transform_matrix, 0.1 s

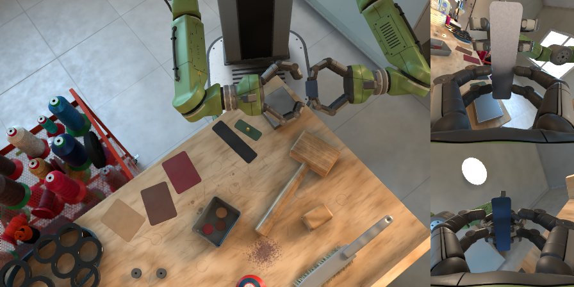R 516 61 229, 0 100 0, 86 1 -51, 48, tips 18 -32 131, 18 32 131, -18 32 131, -18 -32 131. L 485 82 173, 0 -100 0, -86 0 50, 32, tips 18 25 130, 18 -23 130, -18 -23 130, -18 24 130. Camera 958 -73 1051, -37 -8 -92, 5 99 -11
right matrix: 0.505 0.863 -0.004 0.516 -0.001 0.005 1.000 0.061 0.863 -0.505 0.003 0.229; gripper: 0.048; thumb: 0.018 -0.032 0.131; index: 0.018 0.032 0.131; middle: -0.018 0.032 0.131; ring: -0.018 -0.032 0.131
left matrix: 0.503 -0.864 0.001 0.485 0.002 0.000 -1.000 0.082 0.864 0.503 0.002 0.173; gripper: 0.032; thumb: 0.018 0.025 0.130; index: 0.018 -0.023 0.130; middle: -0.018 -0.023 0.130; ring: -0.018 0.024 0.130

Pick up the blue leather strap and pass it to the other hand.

right matrix: 0.505 0.863 -0.004 0.516 -0.001 0.005 1.000 0.066 0.863 -0.505 0.003 0.227
left matrix: 0.503 -0.865 0.001 0.485 0.002 0.000 -1.000 0.082 0.865 0.503 0.002 0.173; gripper: 0.017; thumb: 0.018 0.023 0.130; index: 0.018 -0.019 0.129; middle: -0.018 -0.019 0.129; ring: -0.018 0.019 0.129
